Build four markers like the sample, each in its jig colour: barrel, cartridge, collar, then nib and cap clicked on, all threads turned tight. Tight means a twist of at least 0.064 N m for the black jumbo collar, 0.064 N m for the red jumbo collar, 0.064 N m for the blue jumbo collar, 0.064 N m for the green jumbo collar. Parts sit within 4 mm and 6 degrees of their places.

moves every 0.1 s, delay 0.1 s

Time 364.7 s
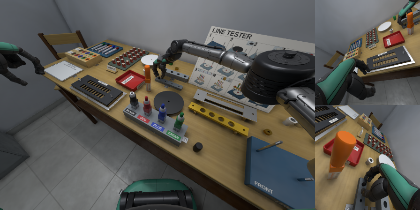C551 R506597389500600500430500572026t515527624i523567625m506568625r490541565l478539559e567536302 L394556329500600500484500401047t515485624i523423625m506422625r490460566l479461559e375531225

hold
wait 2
Rt500505500i500496500m500495500
hold
Rt500505500i500496500m500495500
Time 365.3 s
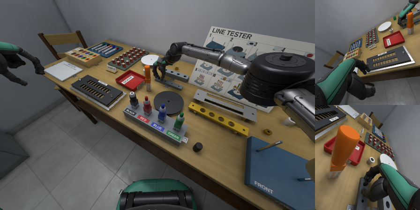C551 R506598389500600500430500572025t515527625i523566625m506567625r490541565l478539559e567537302 L394556329500600500484500401047t515485624i523423625m506422625r490460566l479461559e375531225

Rt500505500i500496500m500495500
Rt500505500i500496500m500495500
Rt500505500i500496500m500495500
Rt500506500i500496500m500494500
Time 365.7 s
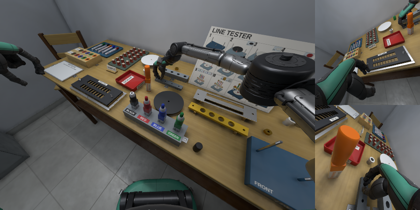C551 R506598389500600500430500572013t515533625i523561625m506560626r490541565l478539559e567537302 L394556329500600500484500401047t515485624i523423625m506422625r490460566l479461559e375531225

Rt500506500i500496500m500494500
Rt500506499i500495500m500497499
Rt500501499i500495500m500500499
Rt500507498i500498499m500496498
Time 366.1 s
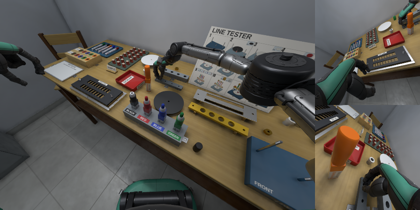C551 R506598389500600500430500572005t515536625i524557626m506556626r490541565l478539559e567537302 L394556329500600500484500401047t515485624i523423625m506422625r490460566l479461559e375531225

Rt501512496i499497498m499493497r500500498l500500498
Rt501513496r500500497l501500497
Rt501513496i499496498m499493497
Ri499495498r500500497l501501497
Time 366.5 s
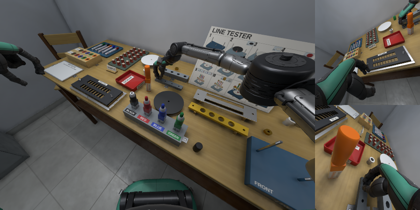C551 R506598389500600500430500572003t515538625i524557625m506555625r490541564l478539558e567537302 L394556329500600500484500401047t515485624i523423625m506422625r490460566l479461559e375531225

Ri499494498r500500497
R500496500t500510497m500495498l500500498
R500488500r500500497l500500498
R499476497l500500498e506484500
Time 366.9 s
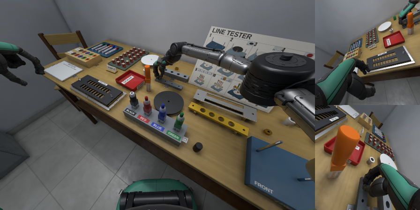C551 R506598389500600500430500572002t515539624i524557625m506554625r490541561l479540555e567537302 L394556329500600500484500401047t515485624i523423625m506422625r490460566l479461559e375531225

R497466492500502500500r500501497l500501498
R495459488500503500500
R492455484500504500500
R491452482500504500500t501512496i498494498m500494498r499501498l500501499e511470495
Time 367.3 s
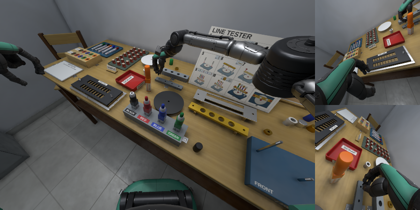C551 R504584386500600500432500573002t515538625i524557625m506554625r490541558l479541552e571528302 L394556329500600500484500401047t515485624i523423625m506422625r490460566l479461559e375531225

R491452480499504500500t501513495i498493497m500494497e507467494
R489455476499504500500t501514495m500493497l500501499e508471492
R487460470499505500500r500501499e508472491
R483471463499505500500
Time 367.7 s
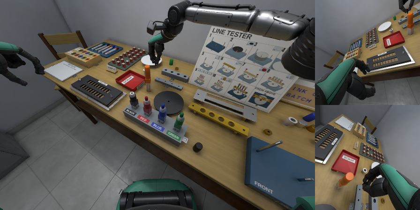C551 R500564377500600500437500577002t515539624i524557625m506554626r490542556l478542551e576515299 L394556329500600500484500401047t515485624i523423625m506422625r490460566l479461559e375531225

R480484457500505500500
R479495454500504500500
R479501453499504500500e501483493
R478505452499504500500e496483494
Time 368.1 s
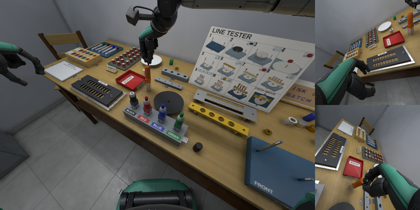C551 R492556359500600501443499582002t515539624i524557625m506554626r490543556l478542551e579506295 L394556329500600500484500401047t515485624i523423625m506422625r490460566l479461559e375531225

R478506452499504500500e492484495
R479508455499504500500
R481508459500504500500
R485508468500503500500
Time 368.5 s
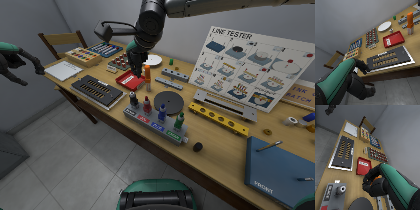C551 R483559339500600500448500585002t515539624i524557625m506554626r490543556l478542551e577499293 L394556329500600500484500401047t515485624i523423625m506422625r490460566l479461559e375531225

R491508480499502500500t500513496i499492498
R495506489t499511496i499493498m500495497
R498504494t499509497i499494498m500495498
R499502498
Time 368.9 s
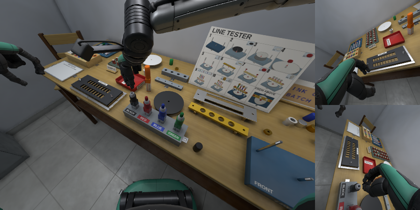C551 R478562329500600500451500587002t515539625i524556625m506554626r490543556l478542551e574497293 L394556329500600500484500401047t515485624i523423625m506422625r490460566l479461559e375531225

Rm500495498
Rt500510497
hold
hold
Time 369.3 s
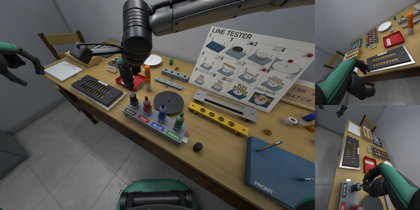C551 R478563328500600500451500587002t515538625i524556625m506554626r490543556l478542551e573498293 L394556329500600500484500401047t515485624i523423625m506422625r490460566l479461559e375531225

hold
R500501498
R500503497e497497499
R500505498501500499500t500511496
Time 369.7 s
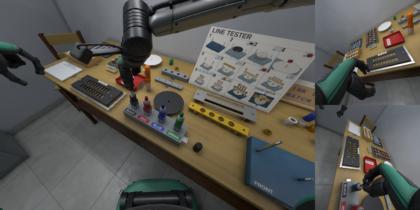C551 R478563328500600500451500587002t515538625i524556625m506554626r490543556l478542551e573498293 L394556329500600500484500401047t515485624i523423625m506422625r490460566l479461559e375531225

R500504498i498494498
R500504499t501512496
R500504500m500494497
R500504500
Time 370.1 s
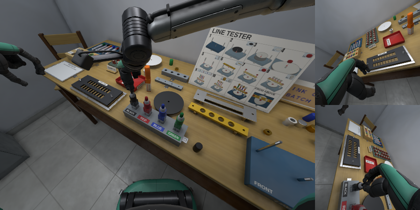C551 R478565327501600501451500587002t515538624i524557625m506554626r490543556l478542551e572497293 L394556329500600500484500401047t515485624i523423625m506422625r490460566l479461559e375531225

R500504499
R500505499
R500505499
R500503500
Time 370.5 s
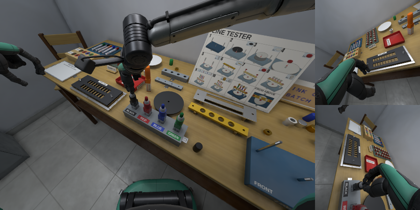C551 R478567327501600500451500587002t515538625i524557625m507554626r490543556l478542551e572498293 L394556329500600500484500401047t515485624i523423625m506422625r490460566l479461559e375531225

R500501500i498493497
hold
hold
R501500500t500506498i499496499m500497499
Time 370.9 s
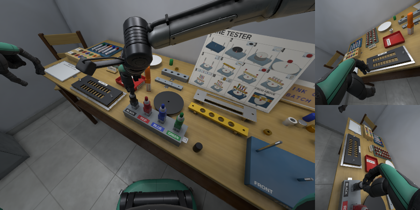C551 R478568327501600501451500587002t515538625i523557625m507554626r490543556l478542551e572498294 L394556329500600500484500401047t515485624i523423625m506422625r490460566l479461559e375531225

Rt500501500i501500500m500500501
R500500500t500499500i500501500m500501500
Rt500498500i500502500m500502500
Rt500498500i499502500m500503499
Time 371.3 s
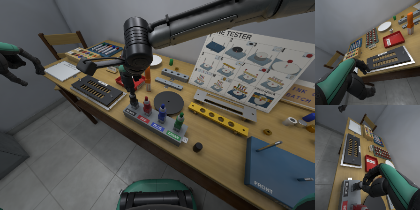C551 R478568327501600501451500587005t516536625i524558625m507555626r490543556l478542551e572498294 L394556329500600500484500401047t515485624i523423625m506422625r490460566l479461559e375531225

Rt500498500i500503500m500503500
Rt500493500i500508500m500510500r500499504l501498502
Rt500491500i500509500m500510500r500499503l500499503
Ri500506500r500498507l501498506
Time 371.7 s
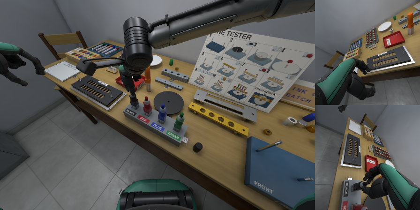C551 R478568327501600501451500587016t515532625i524564625m507562626r490542557l478541552e572498294 L394556329500600500484500401047t515485624i523423625m506422625r490460566l479461559e375531225

Ri500502500r500499504l500500504
hold
Rr500500502l500500502
R500496500r500500502
R500490501r500500502
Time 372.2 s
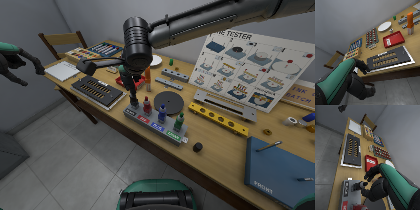C551 R478568327501600501451500587026t515526625i524568625m507567626r490541562l478540556e572498294 L394556329500600500484500401047t515485624i523423625m506422625r490460566l479461559e375531225

R498486503499500501500r500500502l500500501
R496486507
R495491510
R494497510r500500501l501499501
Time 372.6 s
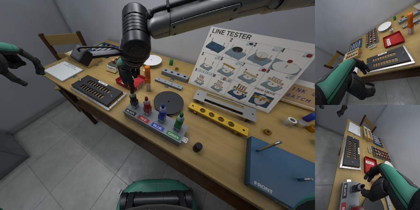C551 R477564328500600500451500587026t515526625i524568625m507567626r490541565l478540558e572498293 L394556329500600500484500401047t515485624i523423625m506422625r490460566l479461559e375531225

R494500509
R497500506
R499500502
hold
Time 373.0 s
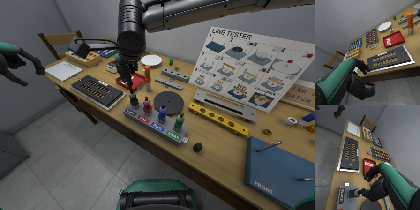C551 R475563333500600499451501587026t515526625i524568625m507567626r490541566l479539559e570499294 L394556329500600500484500401047t515485624i523423625m506422625r490460566l479461559e375531225

hold
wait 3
R500502500
R500505500
R500507500e499500500
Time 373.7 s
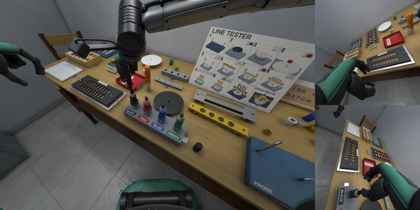C551 R475563333500600500451500587026t515526625i524568625m507567626r490541566l479539559e570499294 L394556329500600500484500401047t515485624i523423625m506422625r490460566l479461559e375531225

R500507500e499500500
R500509499e497501501
R501512500
R501513500t500499500
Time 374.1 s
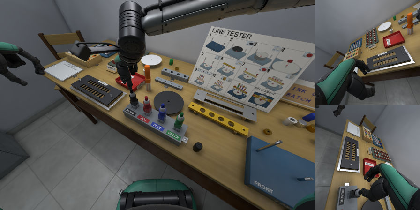C551 R474564333500600500451500587026t515527625i524568625m507567626r490541566l479539559e569499295 L394556329500600500484500401047t515485624i523423625m506422625r490460566l479461559e375531225

R501514500
R501514501
Rt501497501
hold
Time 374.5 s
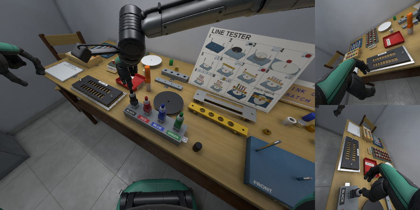C551 R474565333500600499451500587024t514528623i524568625m507567626r490541566l479539559e569499295 L394556329500600500484500401047t515485624i523423625m506422625r490460566l479461559e375531226

Rt501496501
R502512501t501492501i500503500m500503499 L501500502
R502504501t502485501i500509500m500509499 L509501503500501500500
R504495501t502483501i500510500m500510500 L520501505500502500500
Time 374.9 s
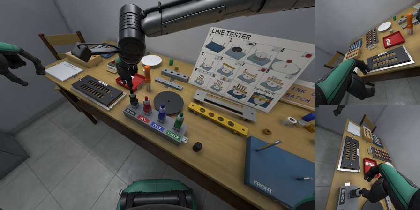C551 R474565333500600499451501587028t514526623i524569625m507569625r490541566l479539559e569499295 L395556329500600500484501401047t515485624i523423625m506422625r490460566l479461559e375531226

R516488501501501500500t502484501 L534501506499503500500
R531483501501502501500t500494500 L544500505500504500500
R545487500501503501500t499503500e540495485 L552501504500505501500
R552494500500503500500t499506500e544498482 L556501503500506500500
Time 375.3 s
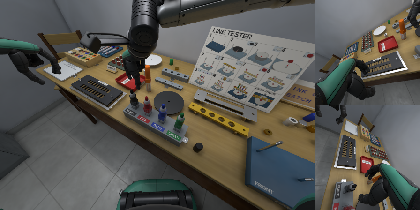C551 R484560333500600500452500588053t516510624i524578625m507578626r490541566l479539559e576498292 L410556331500600500478500402047t515485624i523423625m506422625r490460566l479461559e375530229

R555498501500503500500e547503479 L556502502500506500500
R555498502500504500500 L556502501500506500500
R554498502500504499500 L556502498500506500500e506490527
R554498501499503499500 L556502496500506500500e507488528
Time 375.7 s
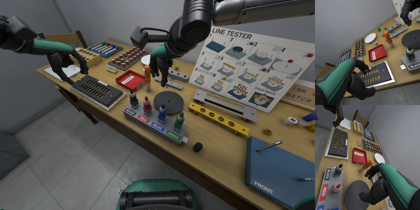C551 R505559334499600500457499590047t515515624i524578625m507578626r490541566l479539559e596499284 L432557332500600500471500404047t515485624i523423625m506422625r490460566l479461559e377527240

R554498501499503499500 L555502494500506500500e510489528
R555499501500503500500 L555503492500506499500e512491530
R554497502500503500500 L555501490501505499500e515490530
R554499501499504499500 L554502487500505500500e516491531
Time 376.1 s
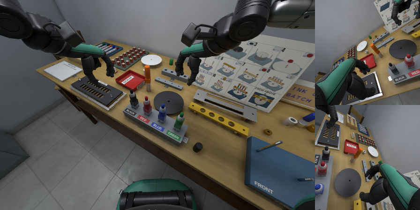C551 R531558334499600500462499592047t515516624i524578625m507578626r490541566l479539559e614505271 L459558329500600500461500408047t515485624i523423625m506422625r490460566l479461559e381522253

R554498501500504499500 L553501485500506500500e519490531
R554498501500503499500 L553502483500506500500e522488531
R554497502500503499500 L553502481500506500500
R555498502500503500500 L552502478500506500500
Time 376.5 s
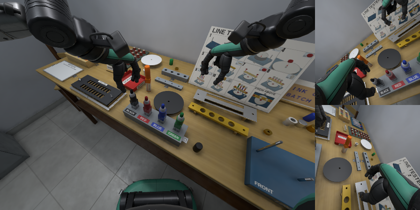C551 R552557335500600500466500594047t515516624i524578625m507578626r490541566l479539559e625516256 L480559323500600500454500411047t515485624i523423625m506422625r490460566l479461559e390517267

R555499502500503500500 L550502476500506499500
R554498502500504499500 L550502475500506499500e533488527
R553498502500504499500 L549502473500506500500e537487526
R553498501500503500500 L547502471500506500500e540490524
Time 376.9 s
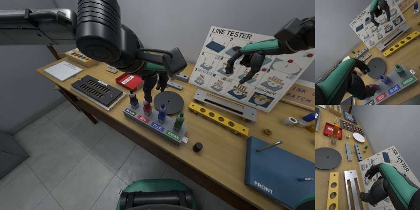C551 R579557336500600500471500596047t515516624i524578625m507578626r490541566l479539559e630526244 L505560312500600500446500416047t515485624i523423625m506422625r490460566l479461559e403513280

R551497501500503500500 L546502469500506499500e541489519
R545498501500503499500 L545505468500506499500e543490517
R534499501500502499500 L542513468500506500500
R523498501500502499500 L538521470500506500500
